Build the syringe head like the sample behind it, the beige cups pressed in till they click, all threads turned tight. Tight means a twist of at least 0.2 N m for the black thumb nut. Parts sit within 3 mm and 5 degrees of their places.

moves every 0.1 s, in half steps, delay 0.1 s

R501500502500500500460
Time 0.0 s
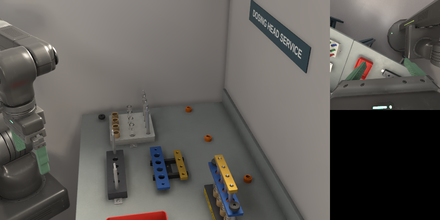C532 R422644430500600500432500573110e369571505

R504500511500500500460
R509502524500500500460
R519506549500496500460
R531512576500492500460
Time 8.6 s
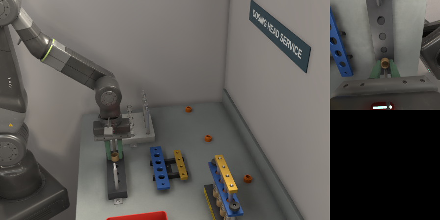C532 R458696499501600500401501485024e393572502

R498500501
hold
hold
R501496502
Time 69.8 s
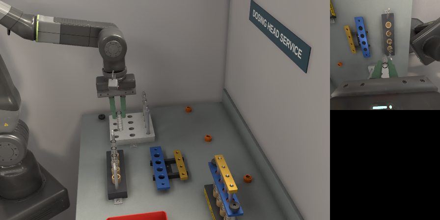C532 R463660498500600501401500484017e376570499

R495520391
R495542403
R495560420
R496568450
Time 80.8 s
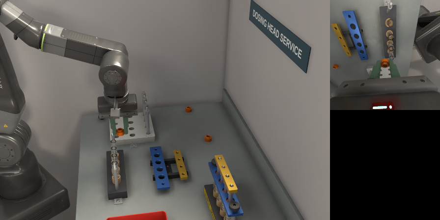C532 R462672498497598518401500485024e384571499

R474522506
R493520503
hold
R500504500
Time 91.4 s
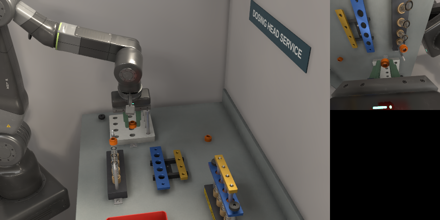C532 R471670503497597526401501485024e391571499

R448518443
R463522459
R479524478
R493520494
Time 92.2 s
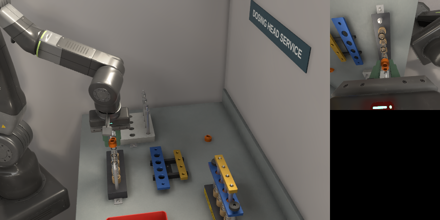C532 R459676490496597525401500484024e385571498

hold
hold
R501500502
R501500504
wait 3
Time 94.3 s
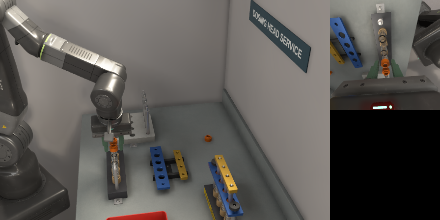C532 R459681490496597526401500484039e389571497

hold
R500492500
R500478500
R507466506
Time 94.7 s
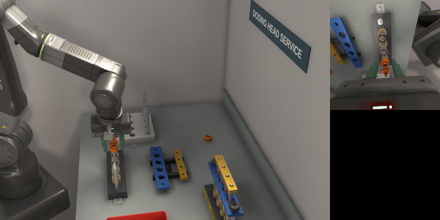C532 R459680490496597526401500484039e388571497

R518460514
R542466527497500499500
R569480540493500498500
R586496551491500499500
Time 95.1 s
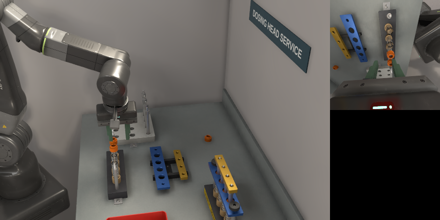C532 R466673493496597524401500484039e387571498

R592506555491500499500
R592512557490500497500
R592516555490500497500
R592520555490500497500
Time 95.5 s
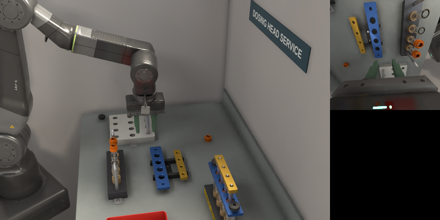C532 R486674505497599517401499484039e403574501

R591524553490500497500
R589526554490500497500
R588528552490500497500
R588530552490500497500
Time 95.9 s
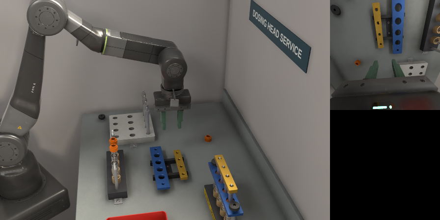C532 R506679516498600509401499484039e421580508

R586532553492500497500
R585536549492500497500
R580538547492500497500
R570540542495500498500
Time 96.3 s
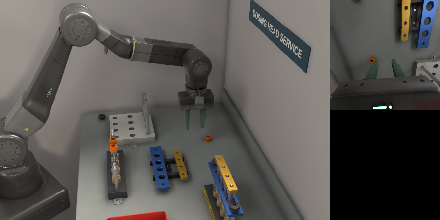C532 R525687527499600502401499484039e438592516

R553540531497500497500
R531536520
R512526510
R501514502
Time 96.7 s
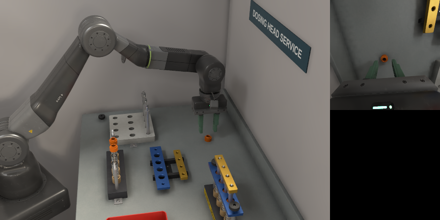C532 R535696533499600500401499484039e449602522

R497504499
hold
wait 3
R496496500
hold
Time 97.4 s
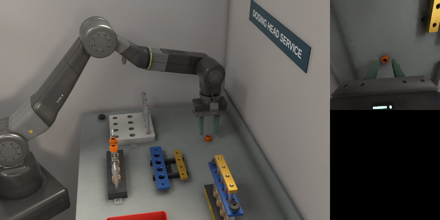C532 R535697533500600500401500484039e450603522

hold
hold
R497506499
R497514497
R497524497
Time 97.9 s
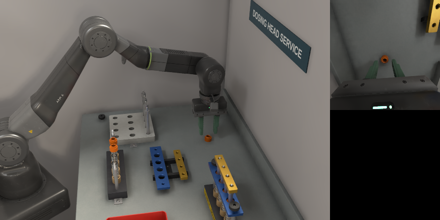C532 R535697533500600500401500484039e450603522

R497526499
R498522501
R498512501
R498504501
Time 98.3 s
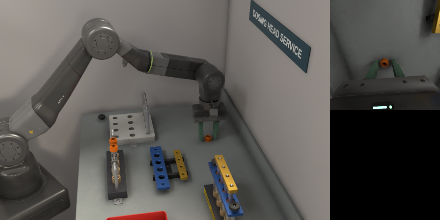C532 R535703533500600500401500484039e451605523

hold
R498498501500500500461
hold
hold
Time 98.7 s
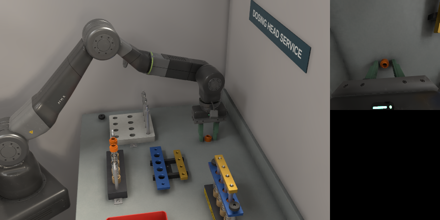C532 R535703533500600500401500484038e452605523

hold
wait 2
R496484500
R490470495
R471454481
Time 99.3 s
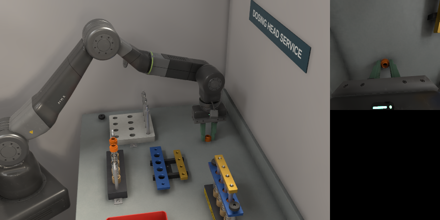C532 R535703533500600500401500484024e451605523

R450448465
R433446453
R422450446
R416454442
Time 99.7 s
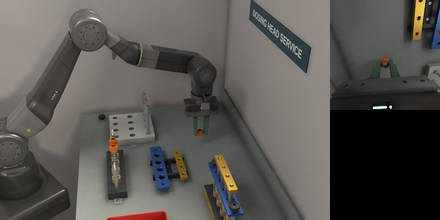C532 R526693526500600500401500484024e442595518

R413458441
R413462441
R413464439
R413466439
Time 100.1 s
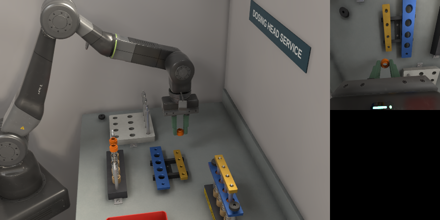C532 R508684514500600500401500484024e425583510

R411468440
R411470440
R410474438
R412476437
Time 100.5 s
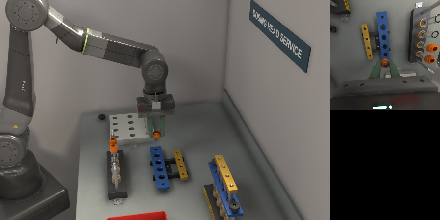C532 R489677501500600500401500484024e407575504

R413480439
R416486442
R420492447
R436504456
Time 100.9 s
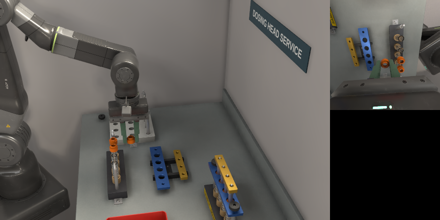C532 R470673488500600501401500484024e389571499

R456514468
R476520483
R492518497
R500512500
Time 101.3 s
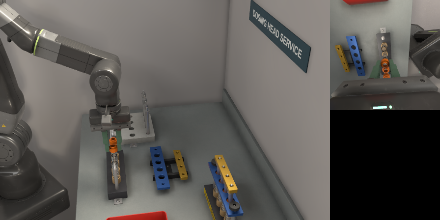C532 R460675481500600500401500484024e382570498

hold
R498500501
hold
hold
hold
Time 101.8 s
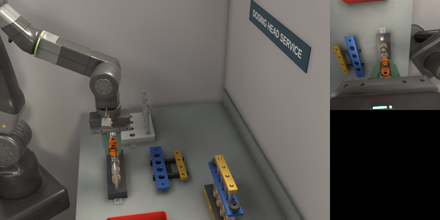C532 R460677481500600500401500484024e383571498

R501500502
hold
R501500502
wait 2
R500504500
R500510500
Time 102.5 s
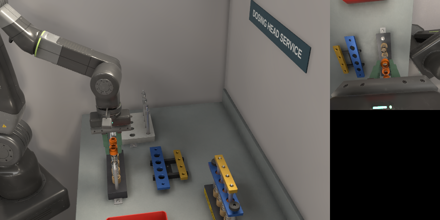C532 R460677481500600500401500484024e383571498

R499514503
R499514503
R500512500
R500512500
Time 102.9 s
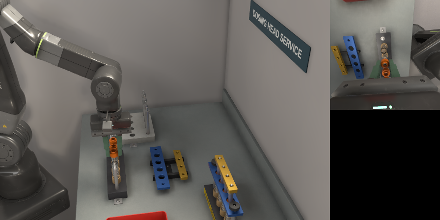C532 R460680481500600500401500484024e385571498

hold
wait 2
R498502501500500500515
hold
hold
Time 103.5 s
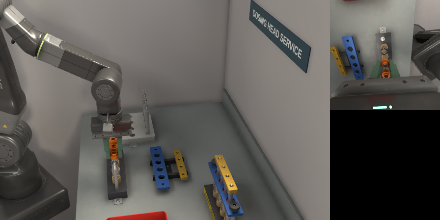C532 R461681481500600500401500484024e386571498

hold
hold
hold
R498490501
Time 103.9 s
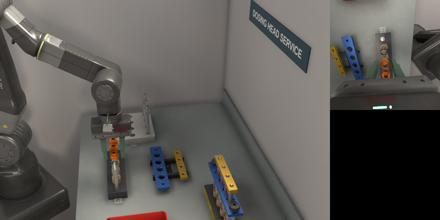C532 R460682481500600500401500484039e386571498

R498476501
R507462495
R518450485
R537454467
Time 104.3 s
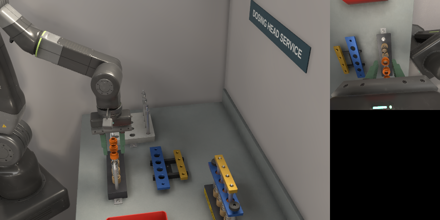C532 R461676480500600500401500484039e384571498

R558472446
R574494431
R578508425
R578516423
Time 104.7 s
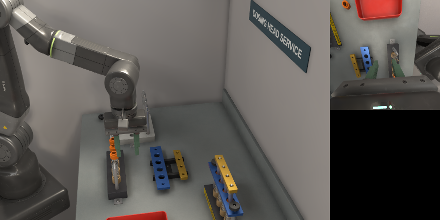C532 R474671468500600500401500484039e394572496

R576522424
R574528425
R572532425
R570536426
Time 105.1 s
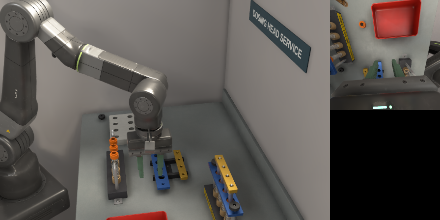C532 R491676451499600501401499484039e414578489

R568540427
R566544427
R563548431
R554548441
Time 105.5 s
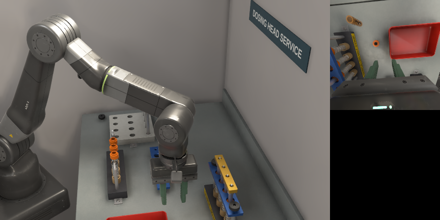C532 R506686435499600501401499484039e431588479

R539548455
R522540472
R509530490
R502516499
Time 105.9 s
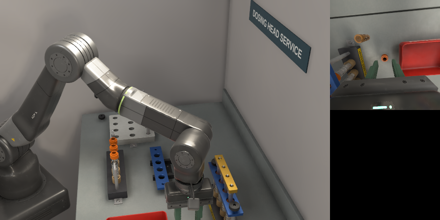C532 R513695426499600500401499484039e442597472

R499506503
hold
hold
hold
R498498501
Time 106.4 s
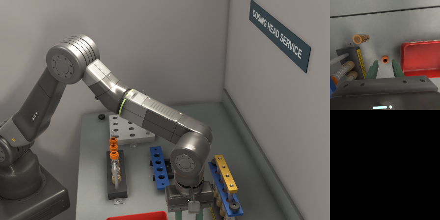C532 R513697426500600500401500484039e443598472

hold
hold
R496498501
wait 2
R498498501
hold
R497506499
R497514499
R498524501
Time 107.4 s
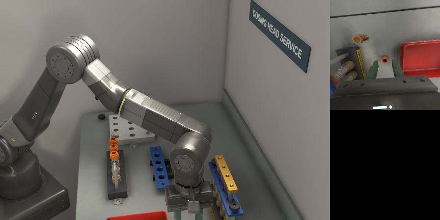C532 R513697426500600500401500484039e443598472

R498526501
R498522501
R498512501
R498504501
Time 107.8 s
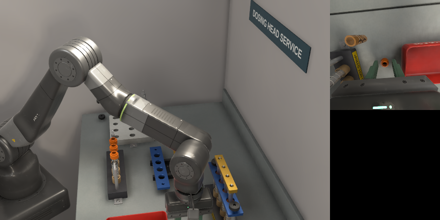C532 R513703426500600500401500484039e445600471

hold
R498500501500500500461
hold
hold
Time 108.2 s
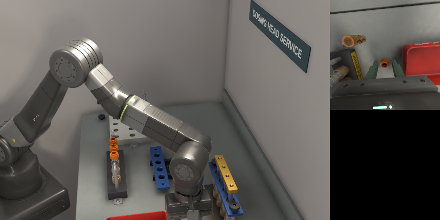C532 R513703426500600500401500484039e445600471

hold
hold
hold
hold
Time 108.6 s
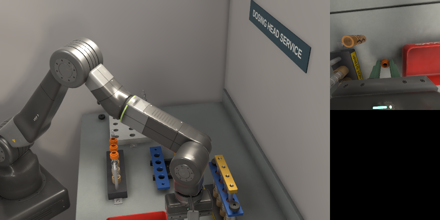C532 R513703426500600500401500484024e445600471

hold
R499484503
R497468503
R484446515
R470432527
R453426539
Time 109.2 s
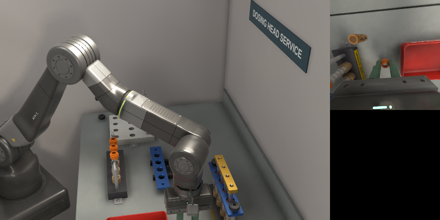C532 R512697427500600500401500484024e442597472

R440432551
R434440557
R431446561
R429452561
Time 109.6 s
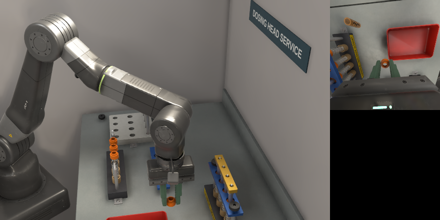C532 R501683437500600500401500484024e428585480

R427456562
R426460565
R425466567
R423472568
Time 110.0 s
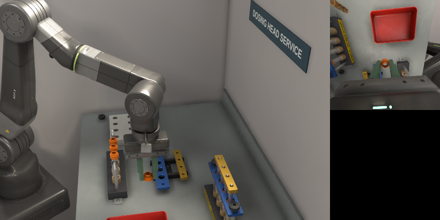C532 R485674451500600500401500484024e410576489

R423480568
R426492565
R431506561
R449522545
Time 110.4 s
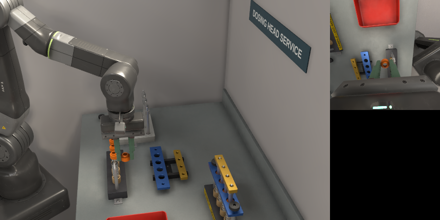C532 R469670465500600500401500484024e392571496

R468534527
R486534514
R496524506
R500510500
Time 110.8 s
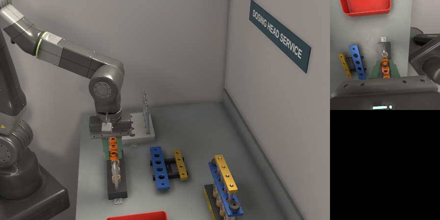C532 R462676472500600500401500484024e386571497

R500502500
hold
hold
R498504501
R498510501
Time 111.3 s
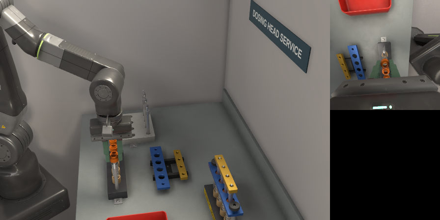C532 R462677472500600500401500484024e387571497

R498514501
R501514502
R501514502
R498512501
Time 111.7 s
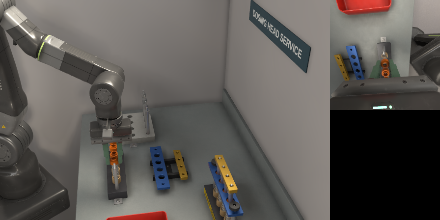C532 R462680472500600500401500484024e388571497

R498506501
hold
hold
R500500500500500500515
hold
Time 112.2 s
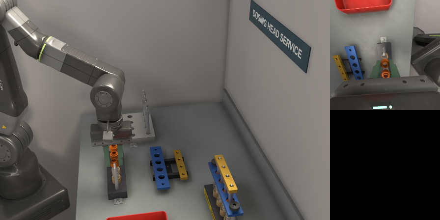C532 R462681472500600500401500484024e389571497

hold
hold
R499500503
hold
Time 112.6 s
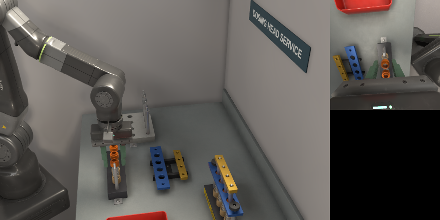C532 R462681472499600500401500484039e390571497

R498492501
R498478501
R506464504500500500512
R518454513
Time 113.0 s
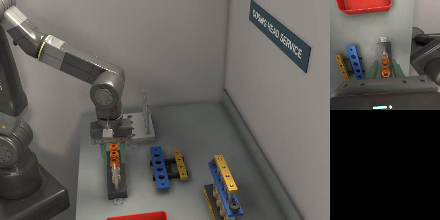C532 R462679472500600500401500484039e388571497

R540464526
R565486541
R582512552
R587532554
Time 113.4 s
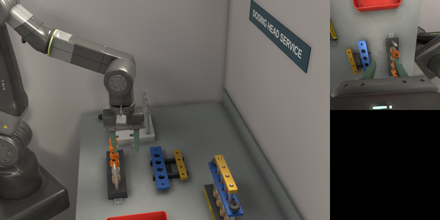C532 R473673478499600500401499484051e391571497

R581550550
R571562546
R555566537
R535564523
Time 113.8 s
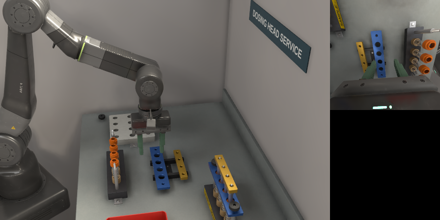C532 R490684488499600500401499484051e410576500

R517552511
R504536505
R498520501
R496506500499500498500
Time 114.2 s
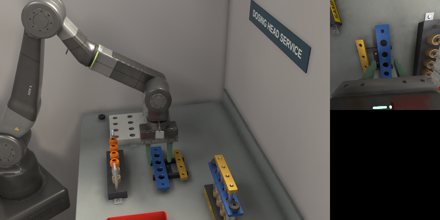C532 R493695491499600500401499484051e420580502

hold
R498498501
hold
R498502501
R498508501
